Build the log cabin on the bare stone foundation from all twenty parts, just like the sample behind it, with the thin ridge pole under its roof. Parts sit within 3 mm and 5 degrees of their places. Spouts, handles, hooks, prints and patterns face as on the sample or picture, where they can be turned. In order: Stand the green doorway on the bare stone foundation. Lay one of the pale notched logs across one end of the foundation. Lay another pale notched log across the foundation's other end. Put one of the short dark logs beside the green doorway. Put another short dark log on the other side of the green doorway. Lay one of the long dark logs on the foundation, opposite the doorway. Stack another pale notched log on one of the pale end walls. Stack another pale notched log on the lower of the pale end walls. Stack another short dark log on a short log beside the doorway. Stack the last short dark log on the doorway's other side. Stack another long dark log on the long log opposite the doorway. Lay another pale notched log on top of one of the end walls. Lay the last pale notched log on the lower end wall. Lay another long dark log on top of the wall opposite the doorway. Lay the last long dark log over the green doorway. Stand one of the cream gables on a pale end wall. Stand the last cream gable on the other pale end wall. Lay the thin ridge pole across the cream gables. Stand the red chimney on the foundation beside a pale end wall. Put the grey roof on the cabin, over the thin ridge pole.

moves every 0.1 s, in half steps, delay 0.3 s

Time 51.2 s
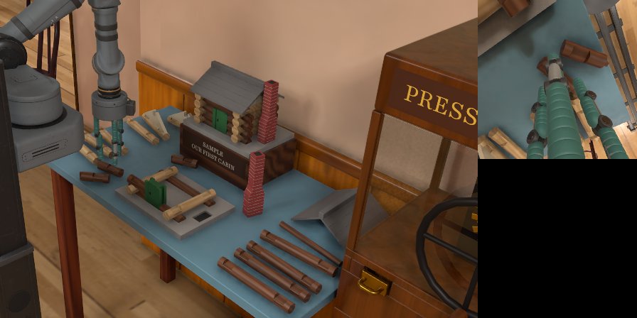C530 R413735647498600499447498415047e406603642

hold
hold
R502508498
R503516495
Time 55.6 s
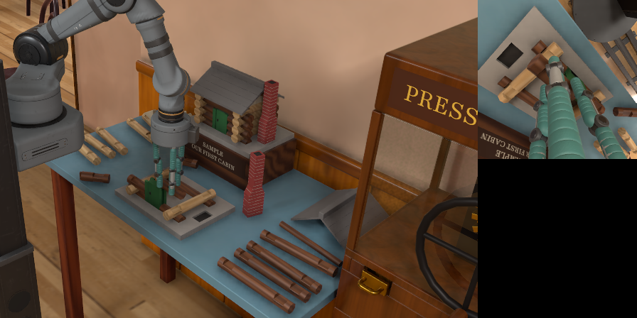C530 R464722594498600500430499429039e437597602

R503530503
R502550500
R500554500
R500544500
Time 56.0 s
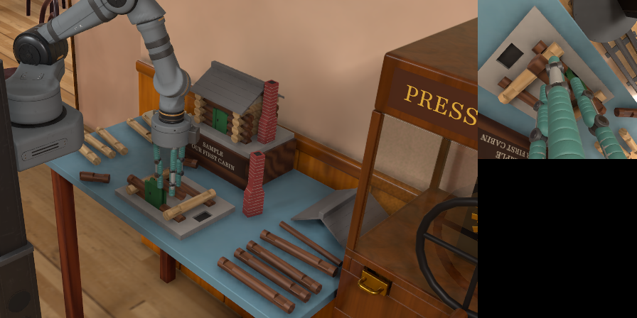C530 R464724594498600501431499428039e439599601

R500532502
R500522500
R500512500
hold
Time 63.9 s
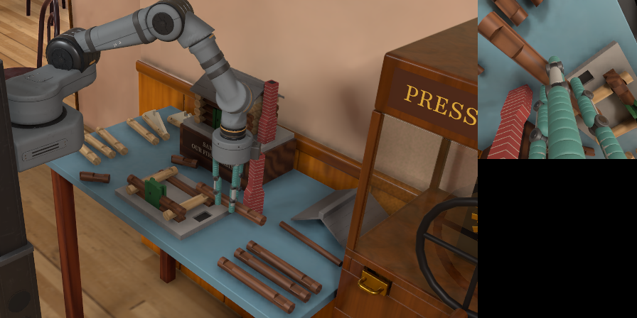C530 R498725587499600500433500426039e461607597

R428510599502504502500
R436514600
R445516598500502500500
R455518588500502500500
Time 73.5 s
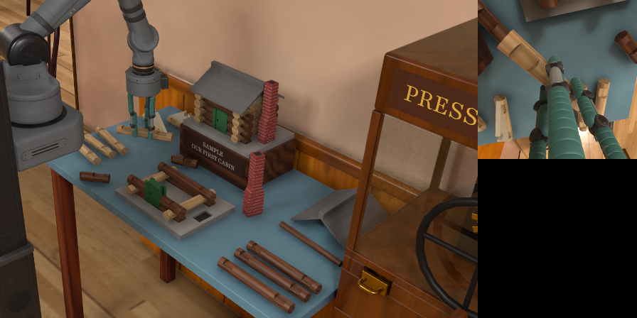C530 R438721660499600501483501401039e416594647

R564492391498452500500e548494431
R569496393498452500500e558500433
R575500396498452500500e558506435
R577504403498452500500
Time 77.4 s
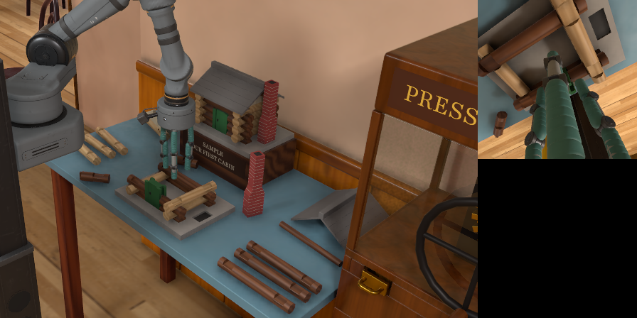C530 R461719617500600499588500453054e438591618

R408510580500458500500
R406516581500458500500
R406520581502456502500e437516562
R406524579502458502500e429520558
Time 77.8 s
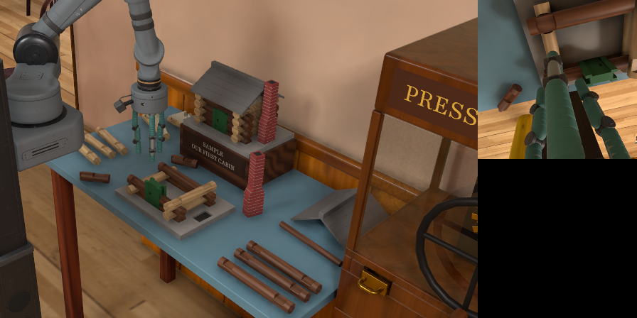C530 R441719634500600499599500484054e424588630

R409526578502458500500
R408526580500458500500
R408528580500458500500
R408532580502458500500
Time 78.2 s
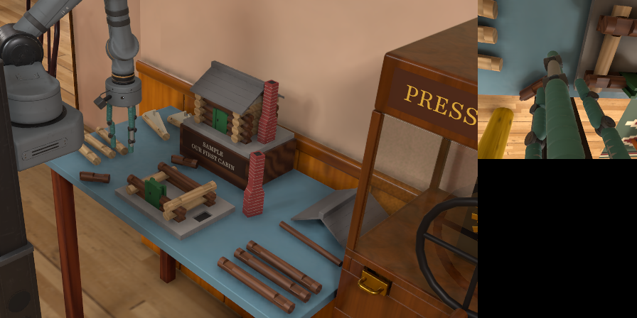C530 R423723649500600499599500512054e413591640

R409534576502458500500
R414536573502460500500
R421536566502466500500
R446530547502476502500e461532536
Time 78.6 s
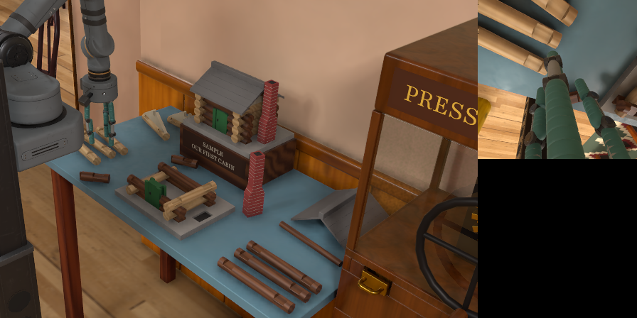C530 R401730667500600498589500546054e394599657

R470520526502486502500
R490510510502494500500
R497504503502498500500
hold
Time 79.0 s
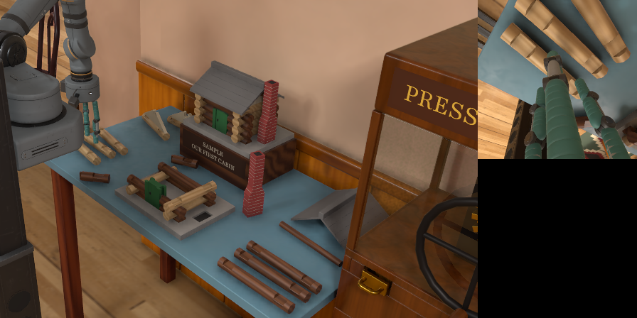C530 R390736677500600498579501562054e384604664

hold
R502510498
R502518498
R502522500
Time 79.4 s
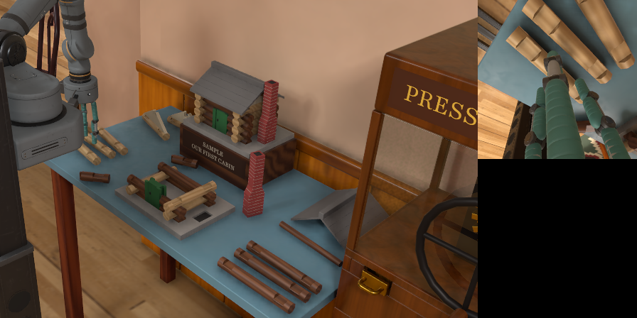C530 R389737678500600499578501563054e383606666

R502520500
R500520500
R500520500
R500520500
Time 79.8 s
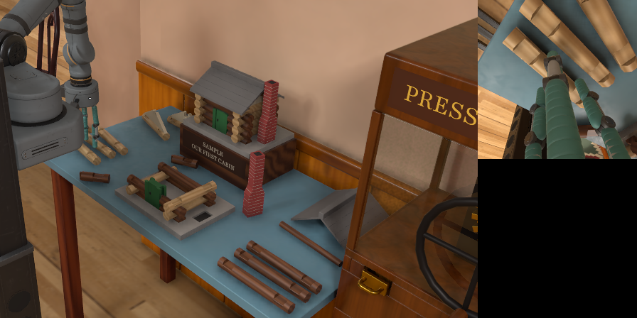C530 R389741678500600499578501563054e384608667

R500514500
R500508500
hold
hold
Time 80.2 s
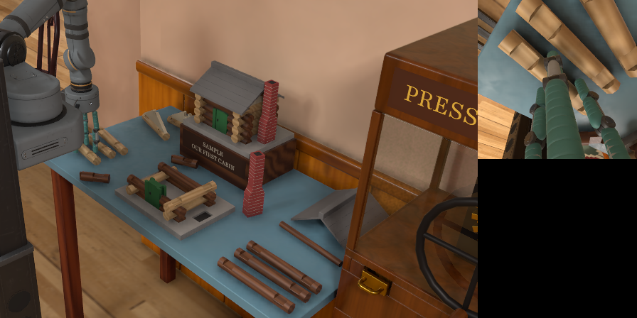C530 R389745678500600499578501563054e385613669

hold
R500500500498500500475
hold
hold
hold
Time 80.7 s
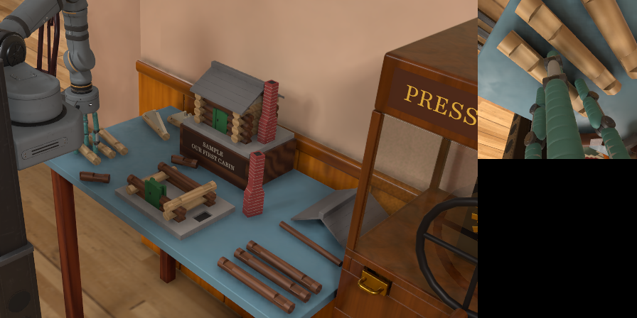C530 R389746678500600499578501563054e384614668

hold
hold
hold
hold
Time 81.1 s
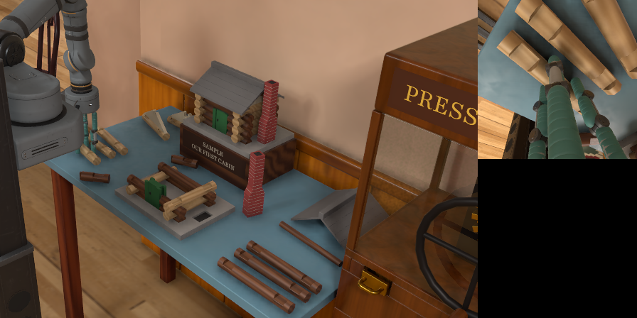C530 R389746678500600498578501563040e384614668

R500494500
R500488500
R503474497500502500500
R508454494500506500500
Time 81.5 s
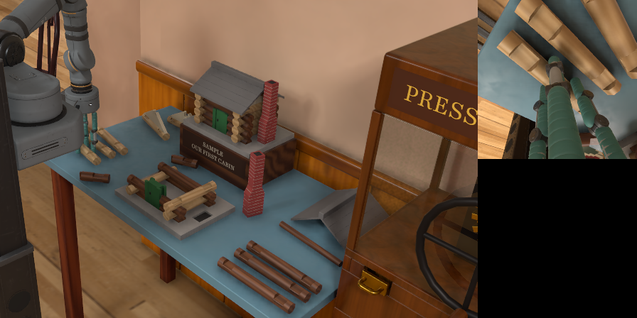C530 R389746678500600498578501563039e384613668

R525444479500518500500
R550444460500534500500
R572452443500548500500
R585462433500558500500
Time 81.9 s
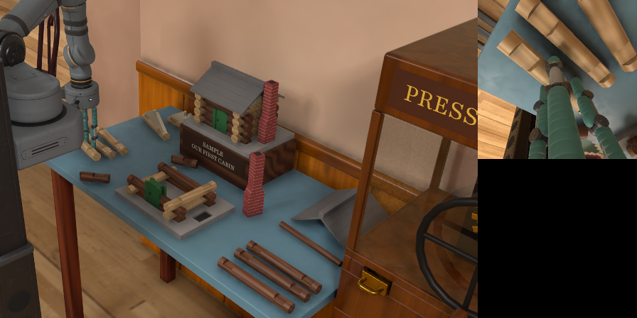C530 R390738677500600499580500560039e385605664

R590470428500562500500
R593474425500564500500
R593478425498564502500
R593484425498564502500
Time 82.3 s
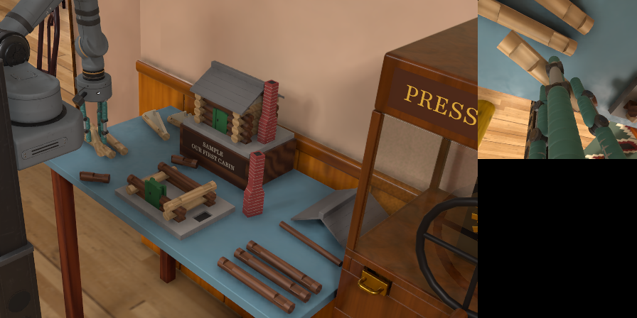C530 R406729665500600500596500527039e399596653

R595490425498564500500
R595496425500566498500e563502438
R592504427500562500500e563510440
R585512431498558500500
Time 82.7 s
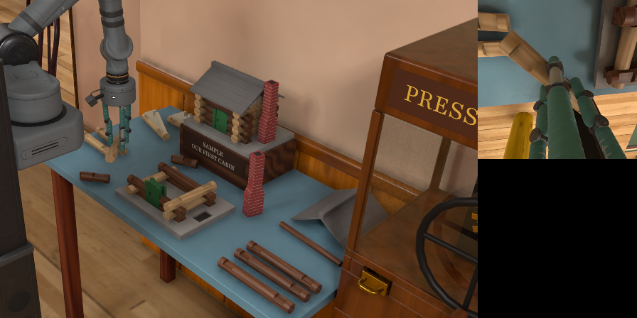C530 R423725651499600499599501485039e412593643

R568516446498546500500
R543518465498530500500
R522512483500516498500
hold
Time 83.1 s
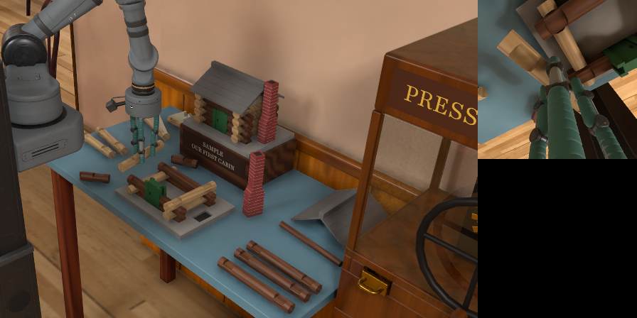C530 R445726634498600500578501438039e429596629

hold
R500500500
hold
R500502500
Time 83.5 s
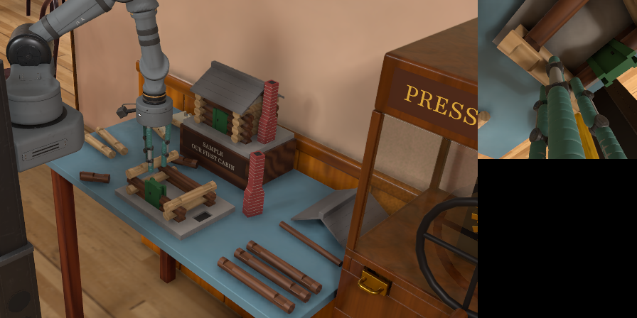C530 R449728630499600500571501430039e432598627

R500504500498500502500
R500512500
R500520500
R500524500
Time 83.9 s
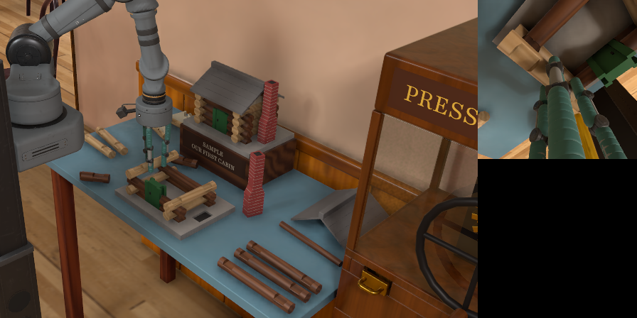C530 R449728630499600500572501430039e432598627

R500522500
R498518500
R500514500
R500508500
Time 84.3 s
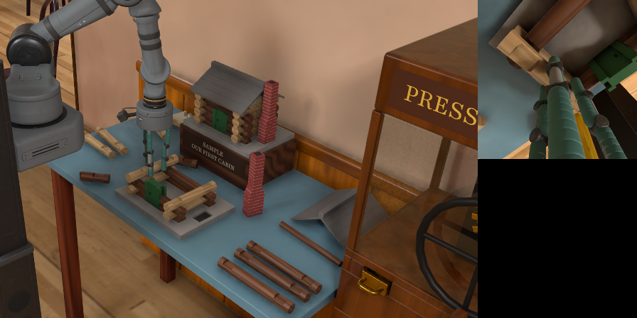C530 R449732630498600499572500430039e435602628

hold
hold
R500500500500500500515
hold
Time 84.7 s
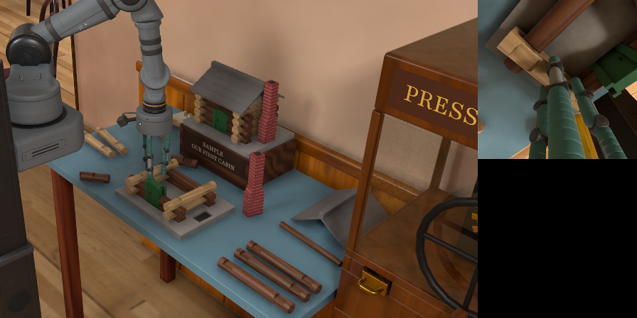C530 R449735630498600499572500430039e435604628

hold
hold
hold
hold
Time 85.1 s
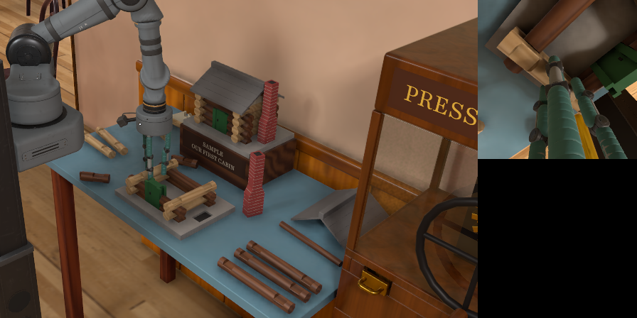C530 R449735630498600499572500430042e435604628

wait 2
R500494500
R500484500
R494466501500502500500
R483452502500508500500
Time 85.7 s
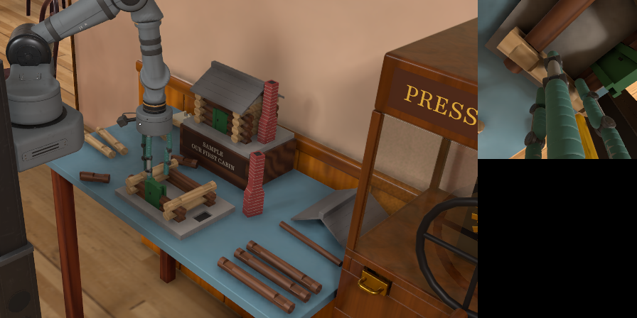C530 R449735630498600499572500430054e435604628

R456454506500524500500
R426464510500542500500
R403482511500554500500
R393500513500560500500
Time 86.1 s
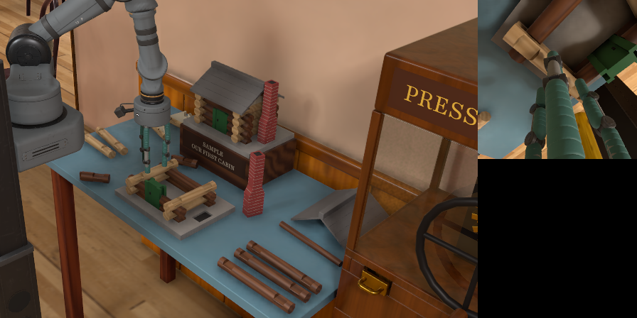C530 R444726631499600499566500424054e428595628

R390522514500562502500
R395538513500560502500
R405550511500556502500
R418552510500548500500
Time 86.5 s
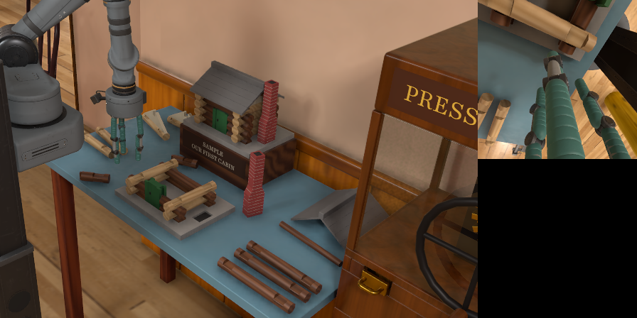C530 R426724633499600500534500406054e417592629

R443540508500532500500
R468528505500518500500
R489514504502508500500
hold
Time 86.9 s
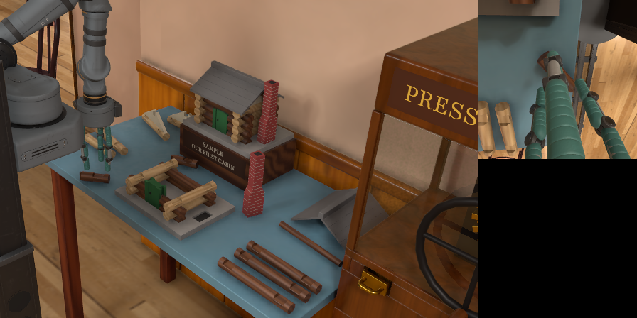C530 R405735635499600499494499400054e405602635

hold
hold
R502510500500500502500
R502520500
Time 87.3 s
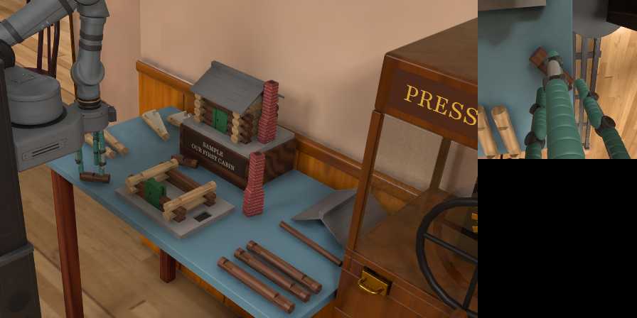C530 R403737635499600500490500400054e405604636

R502522498
R500518500
R498518500
R500518500
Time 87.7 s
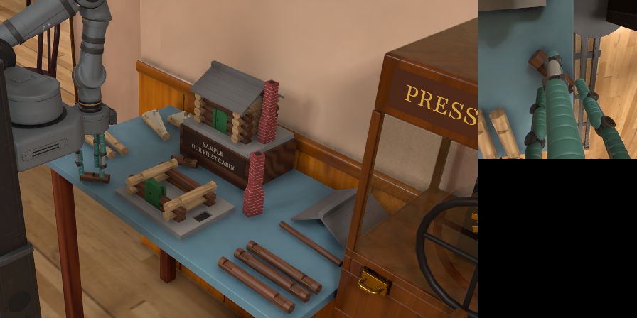C530 R404740635498600500490499400054e407606637

R500512500
hold
R500500500
hold
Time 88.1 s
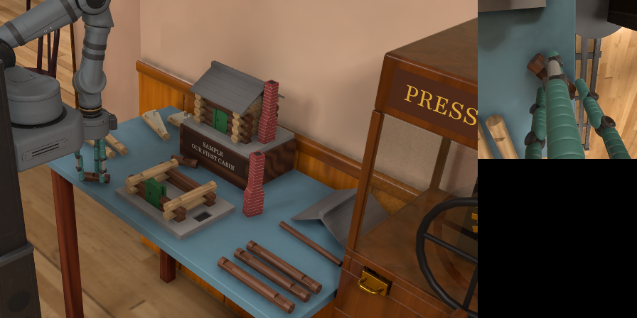C530 R404744635498600499490499400054e409611638

R500500500498500500475
hold
R500500500500500500500
hold
hold
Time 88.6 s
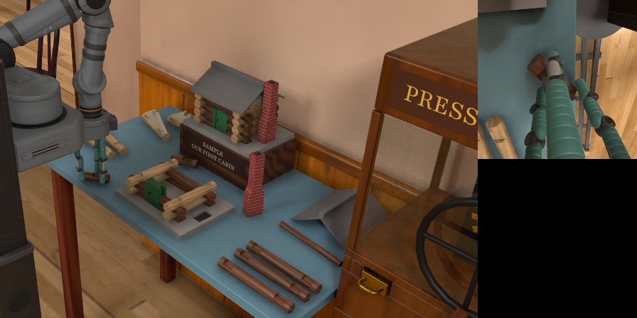C530 R404744635498600499490499400052e408611638

hold
hold
hold
hold
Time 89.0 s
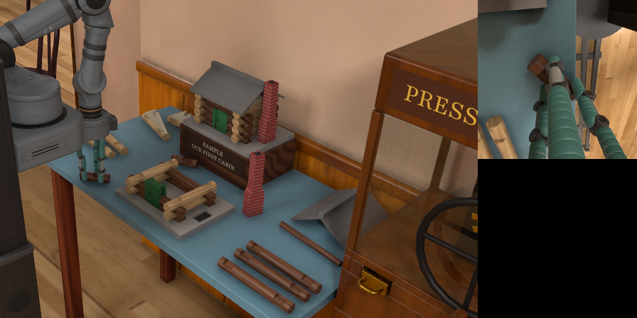C530 R404744635498600499490499401039e408611638

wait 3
R500494500
R500488500
R502478498500494500500
R509468496500484500500
R518464492500468500500
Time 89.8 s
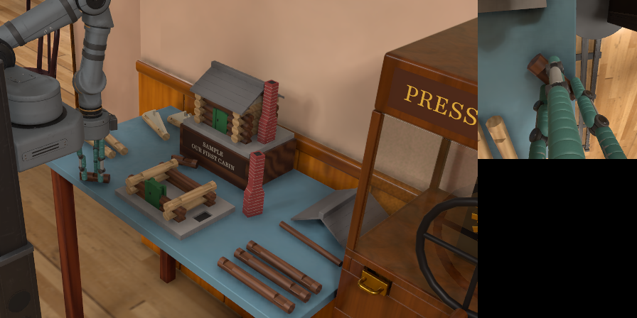C530 R404743635498600499490499401039e408610638

R525466489500452500500
R531470489500442500500
R534472487500438502500
R534472487500438502500
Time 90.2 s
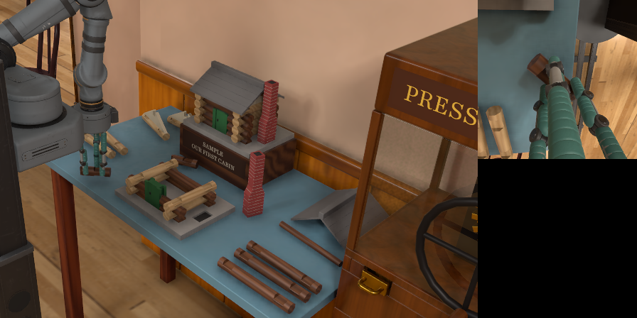C530 R406736634498600499508499400039e408602634

R534472487500436500500
R534472487500436498500e493478476
R534472485500436500500e497478479
R536472488500436500500e507478485
